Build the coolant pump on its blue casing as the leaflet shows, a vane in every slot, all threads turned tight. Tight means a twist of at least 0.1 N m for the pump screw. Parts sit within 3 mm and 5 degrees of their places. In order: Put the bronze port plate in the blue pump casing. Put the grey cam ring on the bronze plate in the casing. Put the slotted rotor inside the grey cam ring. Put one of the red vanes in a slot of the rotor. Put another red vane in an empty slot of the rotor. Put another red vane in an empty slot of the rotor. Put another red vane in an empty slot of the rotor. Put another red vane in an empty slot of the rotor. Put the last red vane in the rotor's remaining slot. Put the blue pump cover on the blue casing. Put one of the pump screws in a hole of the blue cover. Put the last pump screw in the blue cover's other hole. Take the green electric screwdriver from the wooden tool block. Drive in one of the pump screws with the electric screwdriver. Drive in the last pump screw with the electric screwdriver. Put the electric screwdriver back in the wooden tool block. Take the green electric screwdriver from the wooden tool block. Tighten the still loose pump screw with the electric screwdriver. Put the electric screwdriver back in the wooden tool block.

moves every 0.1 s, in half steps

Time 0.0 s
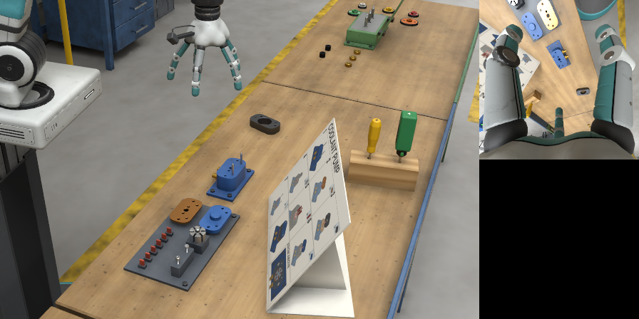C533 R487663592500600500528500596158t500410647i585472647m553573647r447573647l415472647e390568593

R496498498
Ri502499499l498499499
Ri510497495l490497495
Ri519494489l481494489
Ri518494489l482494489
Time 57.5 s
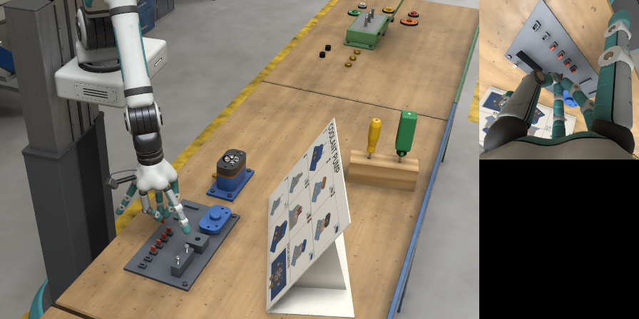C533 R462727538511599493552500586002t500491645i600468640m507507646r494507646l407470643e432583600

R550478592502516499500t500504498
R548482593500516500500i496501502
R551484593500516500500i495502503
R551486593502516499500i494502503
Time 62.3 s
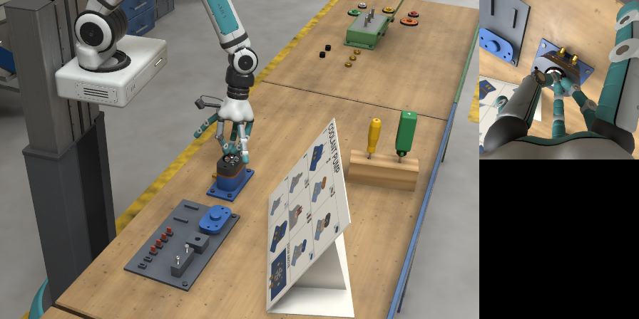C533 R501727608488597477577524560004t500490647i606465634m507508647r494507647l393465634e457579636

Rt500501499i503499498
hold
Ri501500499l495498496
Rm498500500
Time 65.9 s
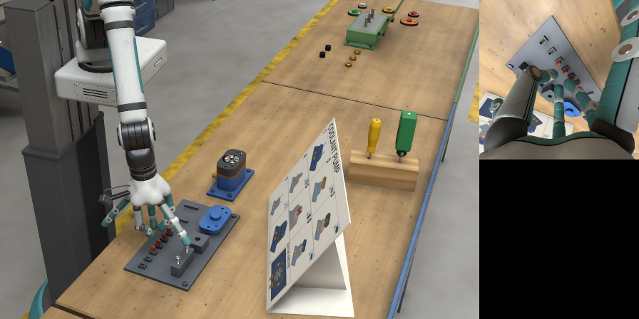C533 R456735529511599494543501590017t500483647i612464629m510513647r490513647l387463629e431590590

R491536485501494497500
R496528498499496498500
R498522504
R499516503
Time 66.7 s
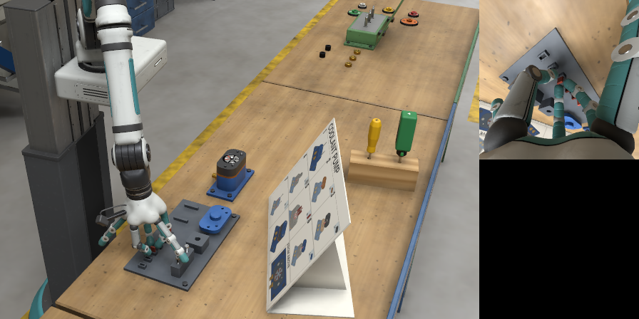C533 R455744527513599494540500591017t500483647i612464629m510513647r490513647l387463629e431597584

hold
hold
hold
R499498503
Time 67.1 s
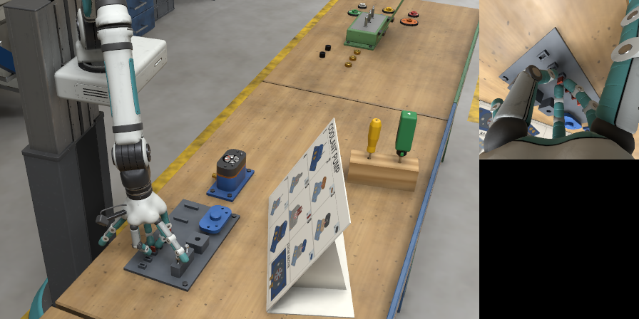C533 R455744527513599494540500591017t500483647i612464629m510513647r490513647l387463629e431597584

R500498504
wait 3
R499498503
hold
hold
R499498503t500502500m499498500r501499500
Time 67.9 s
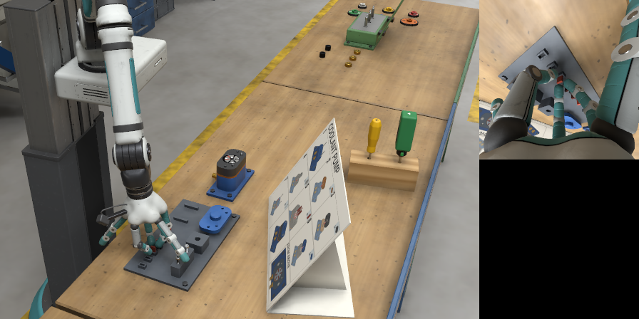C533 R455744527513599494540500591017t500483647i612464629m510513647r490513647l387463629e431597584

R500500504t500505500m497496500r503496500
Rt500505500m497496500
Rt500505500m497496500r503496500
Rt500503498m498497498r502498498l501500501
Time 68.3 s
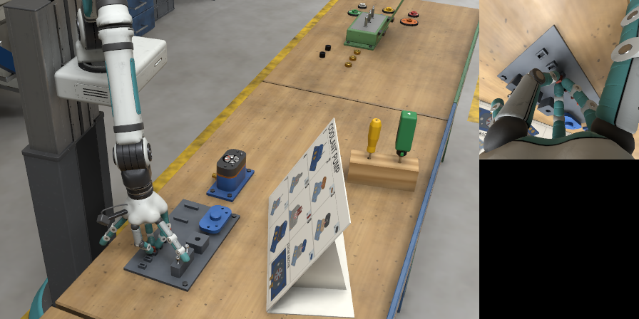C533 R456744527513599494540500591008t500489647i612464629m507510647r493510647l387463629e432597584

Rt500501500m499498500r501499500l499500500
Rm499499500r501499500
R498496501t500502499m498498499r502499499l501500500
R498490501t500506497i496501503m495495497r504495497l503501502
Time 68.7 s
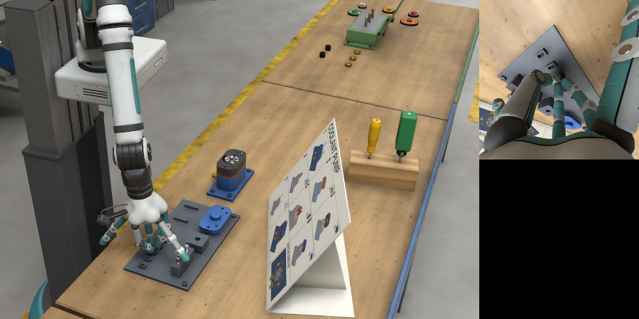C533 R455744527513599494540500591006t500490647i612464629m507509647r493509647l388464630e432597584

R499482503t500507496i494502505m495494496r505495496l505502505
R499474503i494502505r504496497l505502505
R500466504500504500500t500504498i494502505m496496497l505501504
R507454515501516502500i494502505r503497498l504501503
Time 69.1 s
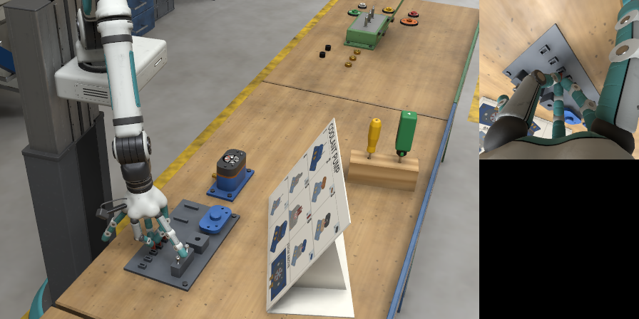C533 R456739527513599494542500591003t500491646i606466635m506508647r493508646l396466637e431593587

R515444528503526501500i494502504
R525446544503532501500t500503498i494502504m497497497
R530454557502536503500i495502503r503498498l499500499
R537462564502536503500t500503499i497501502m497497498
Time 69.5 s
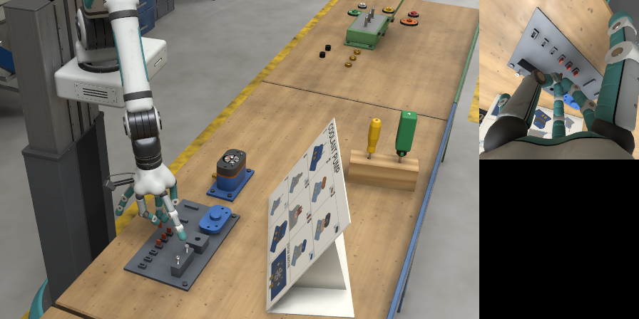C533 R460728536509599493562500579003t500491646i599468640m507508646r493508646l398467638e432585598

R539468567503536501500r503497498l500500499
R539474567503536501500t500505498i498501502m496495497r504496498l503501502
R539478567501538502500t500504498i497501502m496496497r504497498l505502503
R540482569500538500500t500503498r503497498l506502504
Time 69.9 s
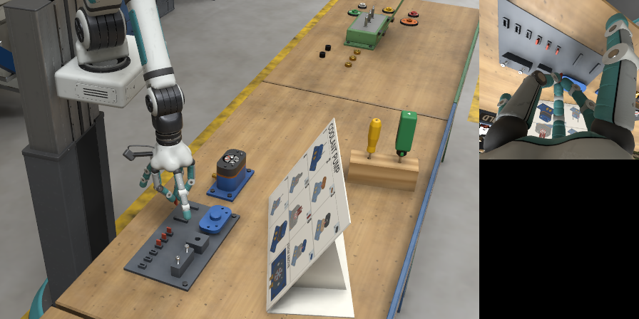C533 R469722551506599491581500559003t500491646i597469642m507508647r493508647l400467639e435578609

R540486569502536499500t500502499i501499499m497497498r502498498l503501502
R540488569503536501500t500501499i504498497m497498498l498499499
R540488569501538502500i507498496m498498499r502499499l495498497
R541490571500538500500i507498496l494498496
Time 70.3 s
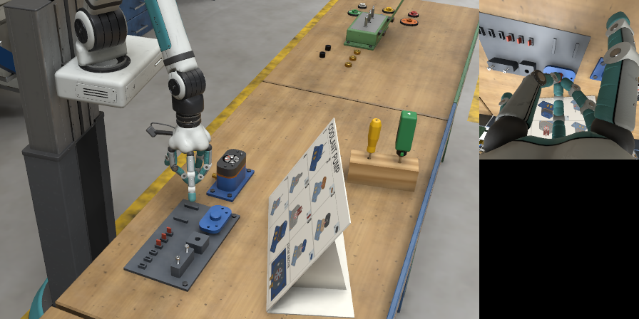C533 R479720566503599490594501534004t500491646i599468640m507508647r493508646l400468640e438575618

R541492571500536500500i505498496
R540494569500536500500t500502499m497497498
R540496569500538500500i502499498
R540496569499538498500i500501500
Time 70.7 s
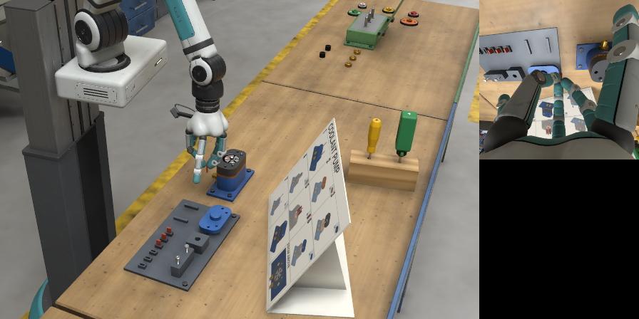C533 R487719579500599489599502511004t500491646i603466637m507508647r493508647l397466637e441574625

R540498569499536498500i499501501
R539500570499536498500
R540502569499536498500
R539504567499536498500m498498498
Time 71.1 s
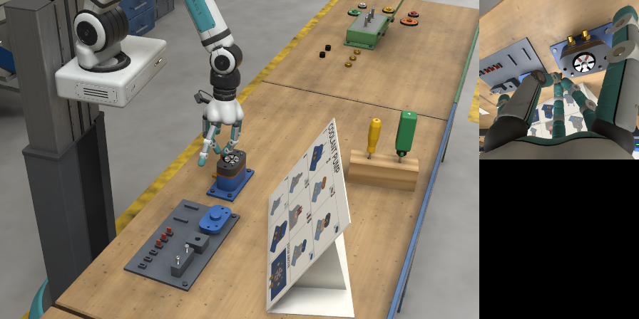C533 R497719597497599488598501479004t500491646i603467637m507508647r493508647l396466637e446574631

R536506562499534498500i501499499
R528510549500528500500
R518512533500520500500m497497498
R508512516500510500500t500503499i499500501r503498498l501500500
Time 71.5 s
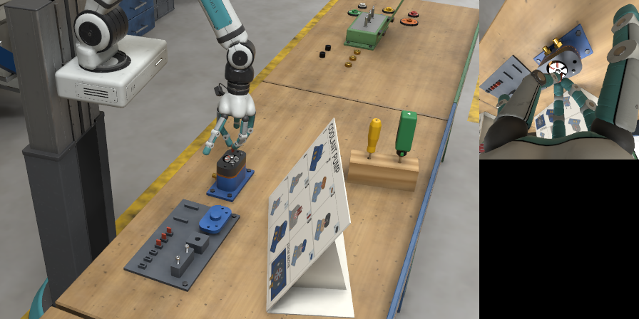C533 R504721608494599487591501459004t500491646i604466636m507508647r493508647l396466637e452576635

R500510504i498501502r503497498l501501501
R497506499i497501502l502501501
Rr503498499
Rt500502499i499500500m497498498r502498499
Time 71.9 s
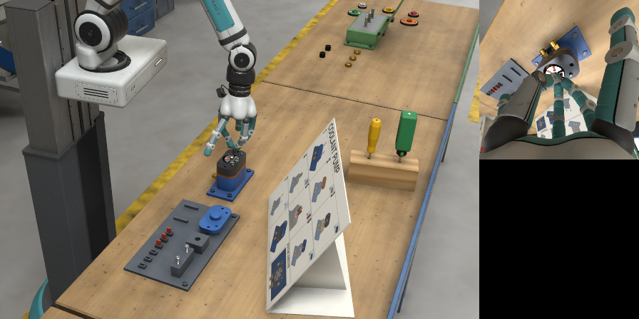C533 R505723609494599487591501458004t500491646i601467638m507508647r493508647l399467638e453577635

Rt500501499i502499499m498498499r502499499l498499499
Ri504499498l497499498
Ri504499497m498499499l496499497
R496498498t500501500i503499497r501499499l496499497
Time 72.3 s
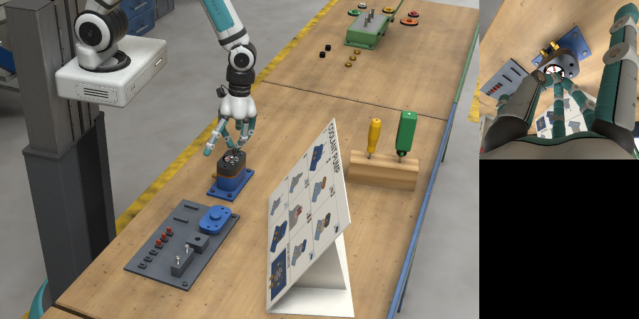C533 R505723609494599487591501458004t500490646i605466636m507508647r493508647l396466637e453577635

R495500496i504499496
Rm498498499r502499499
hold
Ri506498495l499499499
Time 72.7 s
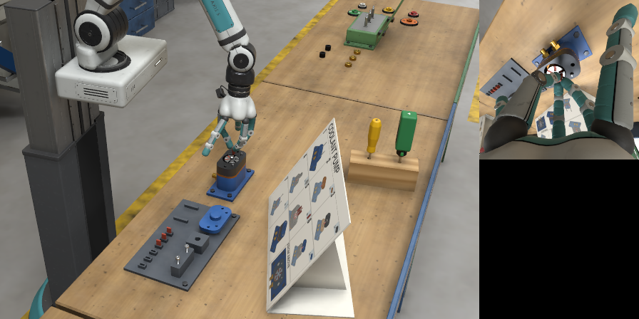C533 R504723608494599487591501458005t500490647i605466636m507508647r493508647l393466634e453577634

Rt500501499
Ri505498495m498499499l498499498
Rr501500500
R499498498l498500498
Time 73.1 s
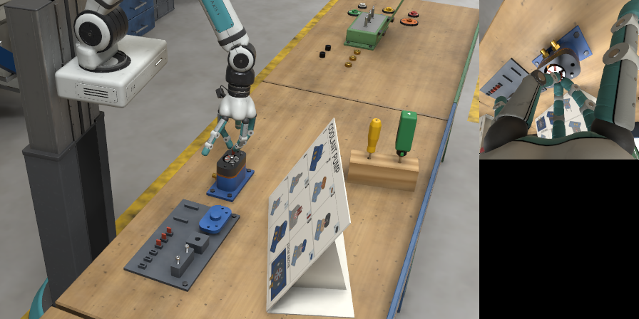C533 R504723608494599487591501458005t500490647i608465633m507508647r493508647l392465633e453577634

Ri504499497
Rr502499499l499500499
R497498499
hold
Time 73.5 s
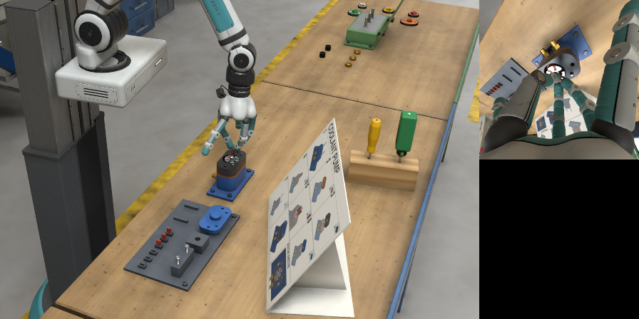C533 R504723608494599487591501458005t500490646i609465633m507508647r493508647l390465632e453577634

R499500498
R502504499501496502500
R502506499501494502500
R500508500
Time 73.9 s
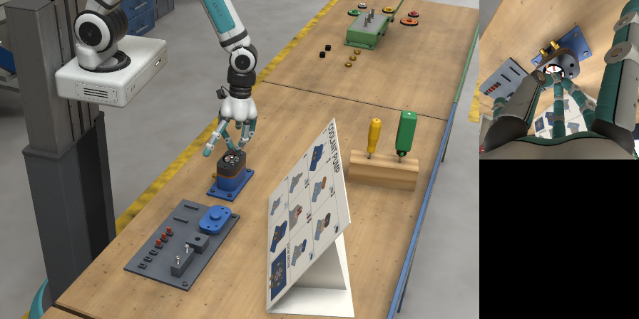C533 R505724608493599488592502460005t500490646i610464632m507508647r493508647l390465632e454578634

R497508499
R497508499
R497508499
R497508499
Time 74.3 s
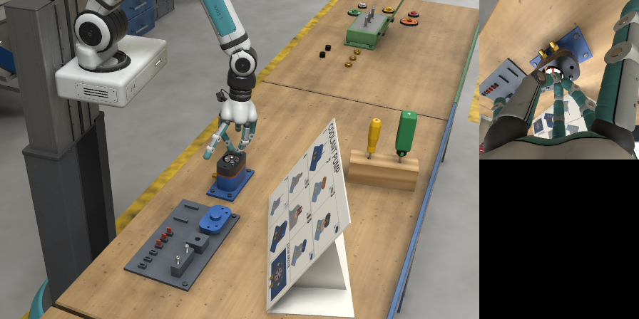C533 R505726608493599488592502461005t500490646i610464632m507508647r493508647l390465632e456579634

R497508499
R499506498
hold
hold
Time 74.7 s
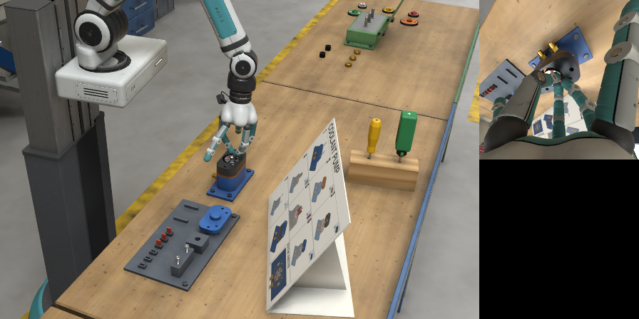C533 R505727608493599488592502461005t500490646i610464632m507508647r493508647l390465632e457580633

hold
R497498499i501500499m499499499r501500499
R497496499t500501500i501500500m499500500r501500500
Rt500499500m500501500r500501500
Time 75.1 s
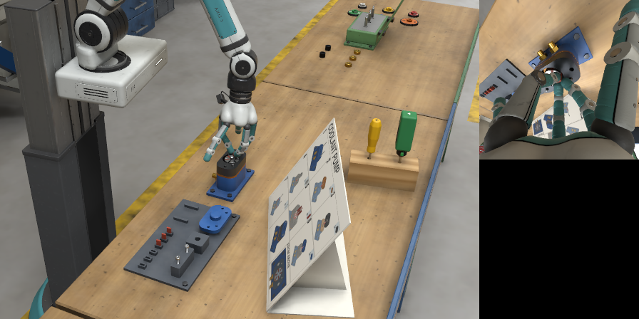C533 R505727608493599488592501461005t500490646i609465633m507509647r493509647l390465632e457579633

Rm501501500r499501500
Rt500498500i500500501r499501500
Rt500498500i499500501m501502500r499502500
Rt500494500i501499499m503504500r498504500l498499499
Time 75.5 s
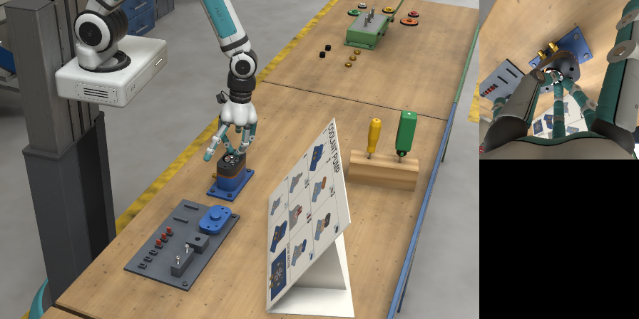C533 R505727608493599488592501461008t500488646i610464632m508510647r492510647l390465632e457579633

Rt500495500i502499498m502504499l498499498
Rl498499498
R497496499502498499500i504499496
R494486494502496499500
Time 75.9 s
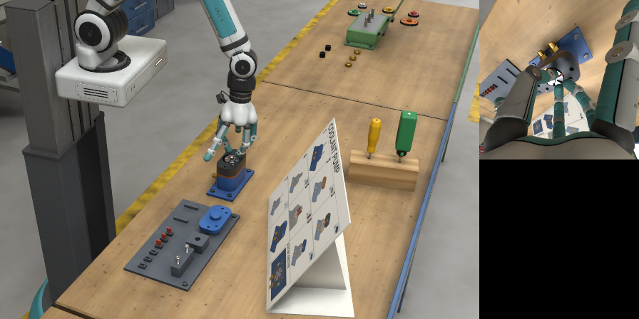C533 R505727608493599488592501461016t500484646i611464631m509513646r490513647l391464632e457579633

R488474484501490502500l498499498
R475474464503478501500i504499497
R461482442504468500500i503499497
R455488431502464499500l496499496
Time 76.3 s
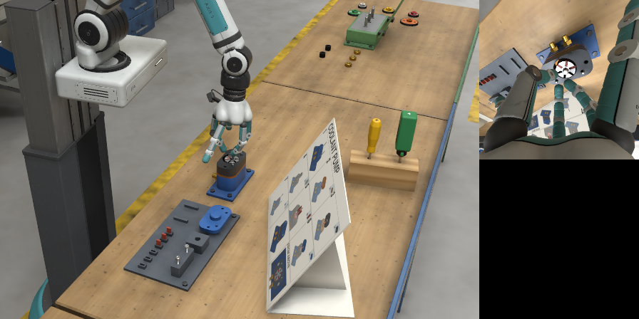C533 R500722601495599489597502476017t500484646i612464630m510513646r490513647l391464633e450576631

R455494431502464499500
R455496431502464499500
R453498432502462499500l498499498
R453500432502462499500
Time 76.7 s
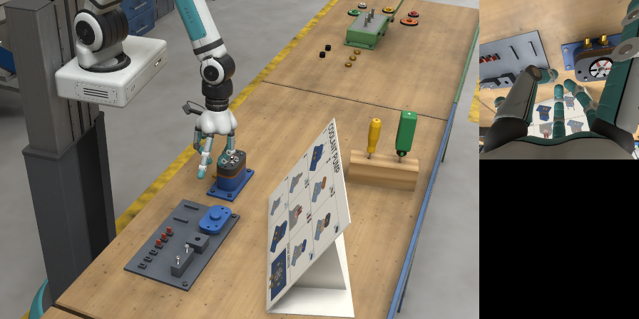C533 R491722586499600490600501504017t500484646i613463629m510513646r490513647l391465633e445575625

R456502433500462500500
R456502433500462500500l496499496
R456504433500464500500
R455506434499464498500
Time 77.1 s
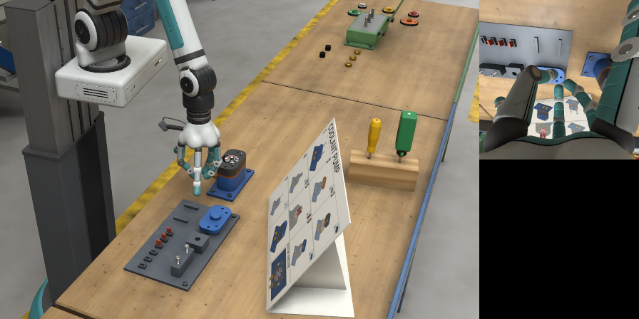C533 R482723571502600492595500531017t500484646i613463629m510513646r490513647l391464633e441576618

R455508434499462498500l498499498
R456510433499462498500
R456512433499462498500
R457514435497462499500l496499496
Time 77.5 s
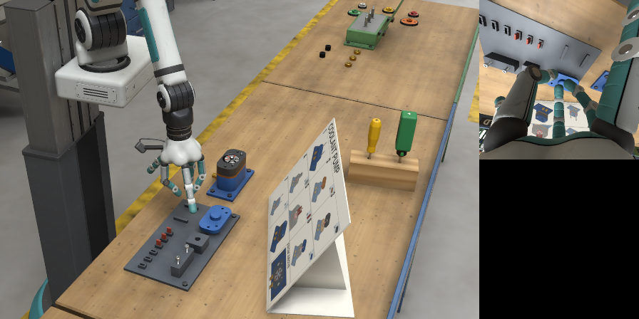C533 R472725556506600493582499557017t500484646i613463629m510513646r490513647l391464633e437579609

R457518437497462499500
R458522436496462498500
R459526438496462498500
R461534442496464498500
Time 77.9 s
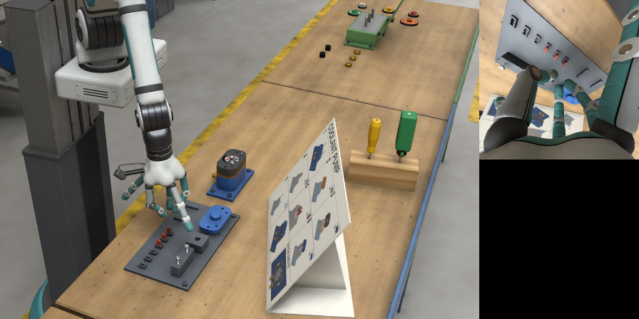C533 R463730542510599494563499578017t500484646i613463629m510513646r490513647l391464633e434584599

R466542448496466498500
R476544465497470499500
R487540482497476499500
R494532494497486499500
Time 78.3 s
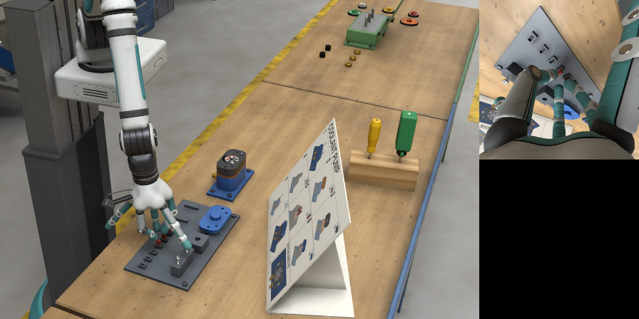C533 R458740533512599495543499590017t500484646i613463629m510513646r490513647l391464633e432592589

R497524499497494499500
R497516502
R498512504
R499506503500500500500
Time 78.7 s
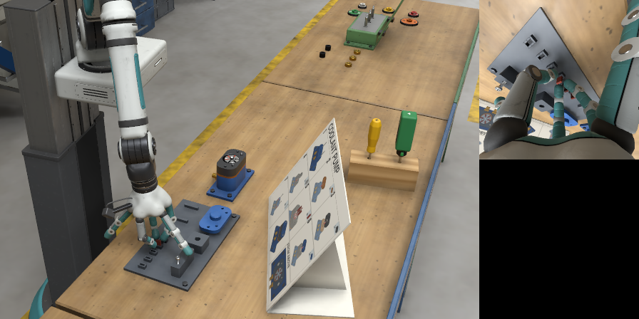C533 R457744533513599494541500591017t500484646i613463629m510513646r490513647l391464633e433595586

hold
hold
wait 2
R499496503
R500496504
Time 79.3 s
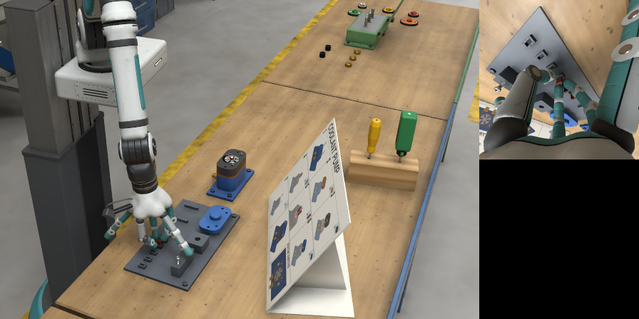C533 R458744533513599494541500591017t500484646i613463629m510513646r490513647l391464633e433595586

hold
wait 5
Rt500503500m498497500r503497499
Rt500505500m497496500r504495500
Rt500505500m497496500
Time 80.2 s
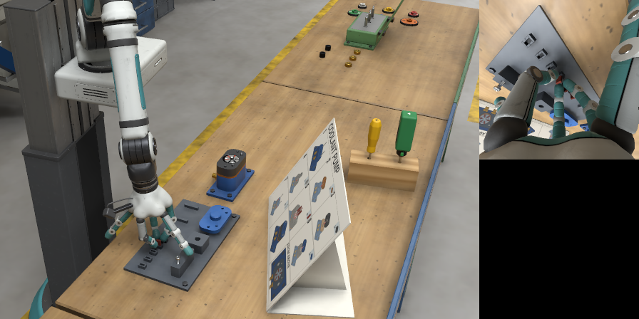C533 R458744533513599494541500591012t500486647i613463629m508512647r492511647l391464633e433595586

R500498500t500501500m499499500r501499500
Rt500504498i498501502m497496498r503497498l497499498
Rt500501500i500500501m499499500r501498499l496499497
R499494503t500501500m499499499r502498499
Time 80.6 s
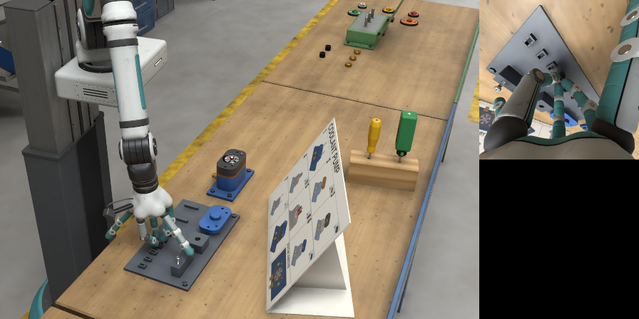C533 R458744533513599494541500591006t500490646i612464630m507509646r493509647l389464631e433595586

R499486503t500503498i498501502m497497497r503496497l500500499
R498478501t500507496i495502505m495495496r505494496l504501504
R498472504t500507496i493502506m495494496r505494496l507502506
R501464509500510500500i493502506l507502505
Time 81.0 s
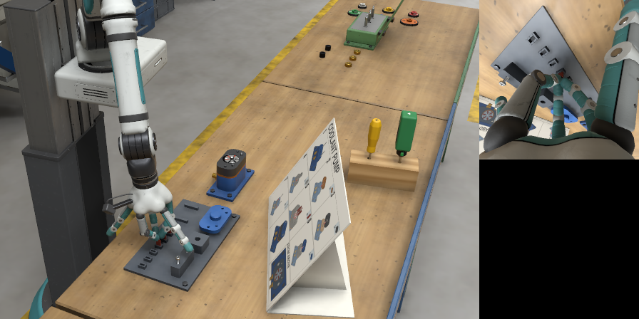C533 R458740533513599494541500591000t500494644i608465634m506506645r494506645l392465634e432592589

R509452518503522501500i493502505r505496497l506502505
R518450529503530501500l505502504
R526456543502534503500i497501502l506502504
R532462551502536503500t500501499i499500501m497499499r503498498l504501503
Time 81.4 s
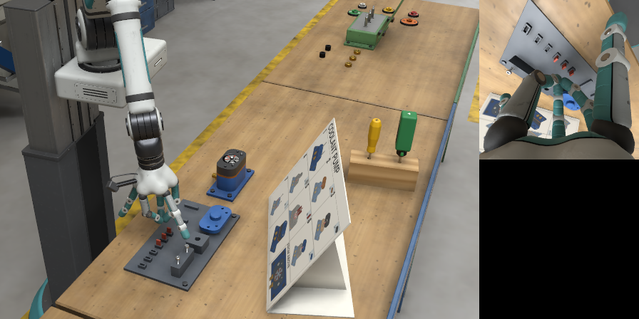C533 R462731539510599493559500581000t500494644i598468641m507506645r494505645l400467640e433585597

R534470554503536501500t500498501i503499498m498501500r502501500l500500499
R532476555503536501500i506498496l497499498
R533480557503536501500i506498495m498501500l495498496
R534482559501538502500t500503499i505498496m497498499r504498498l493498495
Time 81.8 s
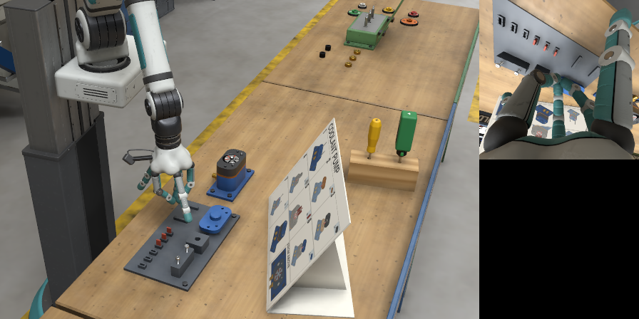C533 R469725551507599492579499562001t500492645i602467639m507507645r494506646l400468640e436580607

R536484558501538502500t500505497i502499499m495496497r505496496l496499497
R536486558500536500500t500505497i501500500l499500500
R534488559500536500500t500497502i511497491m499502501r501501501l490497492
R536490558502536499500t500498501i508497493m498501500r502500500l492497493
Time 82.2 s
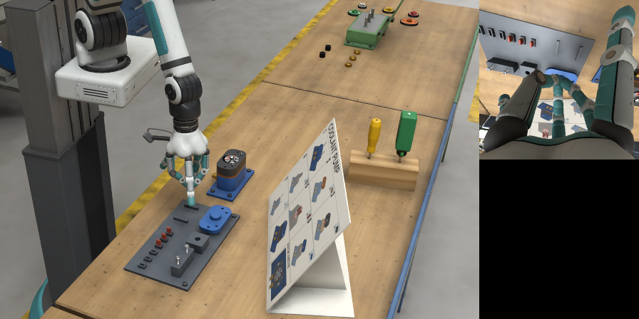C533 R477722564504599490593500538000t500493644i604466637m507506646r494506646l395466636e438576616

R534492559502536499500i505498496l496499496
R536492558500536500500t500498501i504498496m499501500r501502500l496499496
R536492558500536500500i503499497l497499497
R534494559500536500500
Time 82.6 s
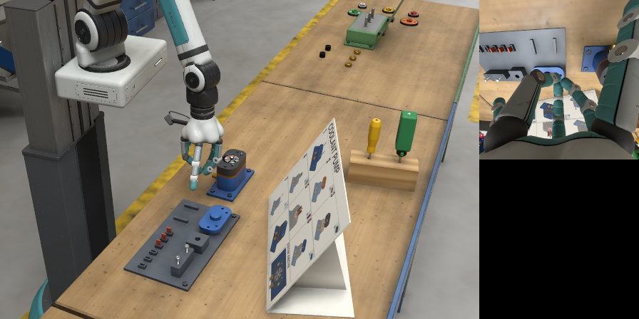C533 R485721577501599489599501511004t500491646i611464630m507508646r493507647l389464630e441575622

R534496559500538500500t500500501m499500500
R536496558500538500500
R535496556497536499500
R535498556497536499500
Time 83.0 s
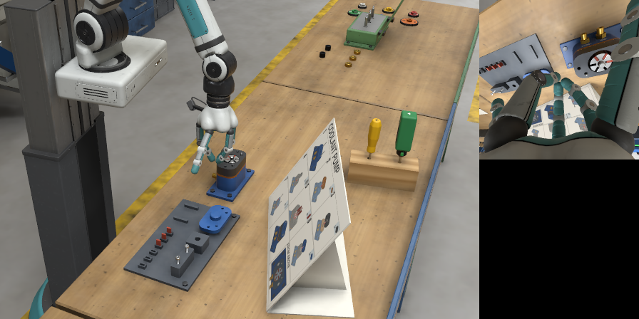C533 R493720589497599488599501483004t500490647i612463629m507508647r493508647l388464629e445575628

R533500557499536498500
R532502551499532498500
R524504542499526498500
R514508527500516500500
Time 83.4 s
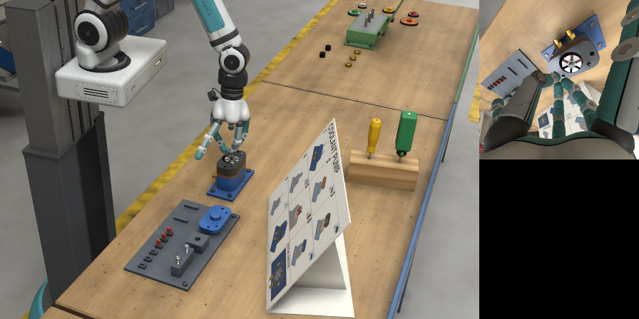C533 R500721601495599487592500460004t500491647i612463629m507508647r493508647l388464629e449576632

R504510510500506500500
R500508500
R497502499
hold
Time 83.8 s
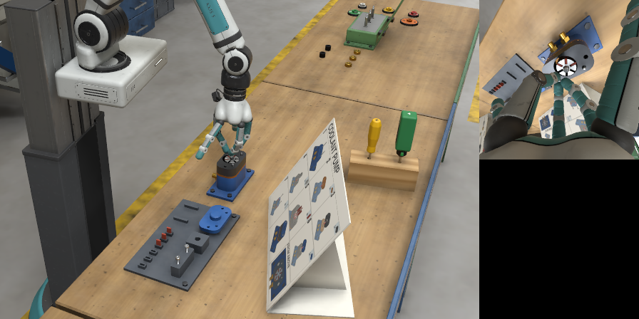C533 R501722602494599487591500457004t500491647i612463629m507508647r493508647l388464629e451577632

hold
hold
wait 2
R495500496
hold
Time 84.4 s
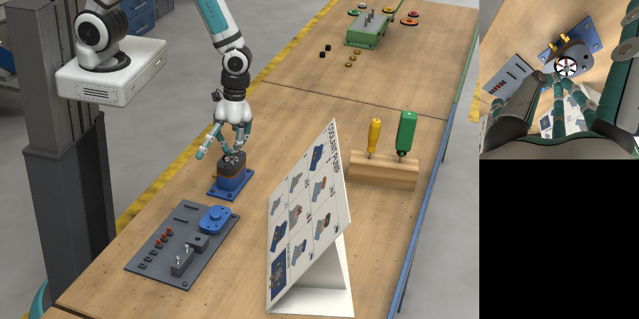C533 R501723602494599487591500458004t500491647i612463629m507508647r493508647l388464629e451577632

hold
hold
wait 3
R487496482502490499500t500496500m501503500r499503500
R474494462503478501500t500493500m503505500r497505500
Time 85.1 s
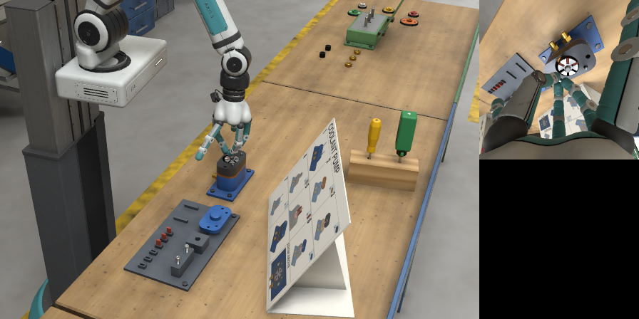C533 R500723600495599488592500460006t500490647i612463629m507508647r493508647l388464629e451576631

R466494448503470501500
R463496443502466499500
R460498440502464499500
R460500440503464501500m500501500r500501500
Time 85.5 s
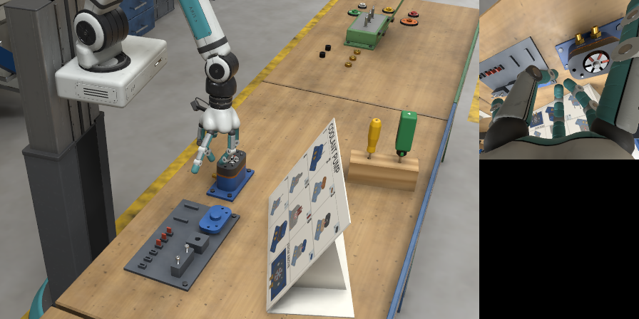C533 R493722588498599489599500484016t500484647i612463629m510513647r490513647l388464629e446575626

R461502442503464501500
R460502443500464500500
R460502443500464500500
R460504443500462500500
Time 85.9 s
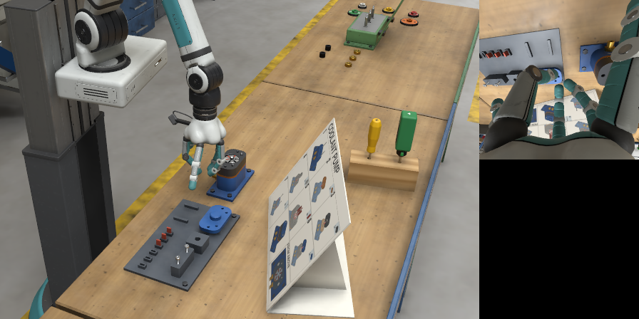C533 R485723576501600490599500512017t500484647i612463629m510513647r490513647l388463629e442576620

R461506442500462500500
R461506442499464498500
R461508442499464498500
R461508442500464500500
